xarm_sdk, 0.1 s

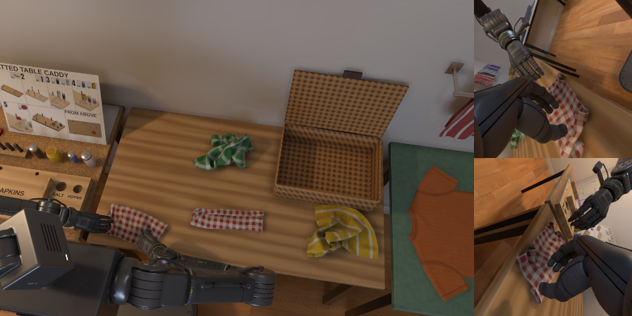R 258 -101 68, 48 -4 -88, 19 98 5, 26, tips 13 20 104, 17 59 105, 3 58 105, -10 60 102, -23 61 92. L 285 90 84, 36 -14 -92, 24 97 -5, 27, tips 13 -20 104, 17 -59 105, 3 -59 105, -10 -59 102, -23 -61 92. Base. Camera -51 -435 1420, 45 6 -89, 15 -99 1
right.set_servo_cartesian([258.1, -100.9, 67.6, 176.7, 28.5, 167.7])
right.set_gripper_position(278)
right.move_thumb(12.8, 19.6, 104.2)
right.move_index(17.4, 58.7, 105.1)
right.move_middle(3.4, 58.5, 105.2)
right.move_ring(-10.3, 59.6, 102.3)
right.move_little(-23.2, 61.0, 91.9)
left.set_servo_cartesian([285.3, 90.3, 83.5, -176.7, 22.4, 167.1])
left.set_gripper_position(282)
left.move_thumb(13.0, -19.7, 104.3)
left.move_index(17.5, -58.9, 105.4)
left.move_middle(3.1, -59.3, 105.1)
left.move_ring(-10.1, -59.1, 102.4)
left.move_little(-23.4, -60.8, 91.9)
base.move(0.0, 0.0, 0.0)

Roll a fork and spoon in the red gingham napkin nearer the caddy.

right.set_servo_cartesian([258.0, -101.0, 69.2, 176.7, 28.5, 167.7])
right.set_gripper_position(276)
right.move_thumb(12.8, 19.7, 104.2)
right.move_index(17.2, 59.2, 105.2)
right.move_middle(3.3, 58.4, 105.2)
right.move_ring(-10.3, 59.6, 102.2)
right.move_little(-23.7, 60.3, 92.6)
left.set_servo_cartesian([285.2, 90.2, 85.1, -176.6, 22.4, 167.1])
left.set_gripper_position(285)
left.move_thumb(12.9, -19.1, 104.5)
left.move_index(17.9, -59.7, 105.4)
left.move_middle(3.1, -59.4, 105.1)
left.move_little(-22.9, -60.2, 91.9)
base.move(-0.1, -0.1, 0.0)
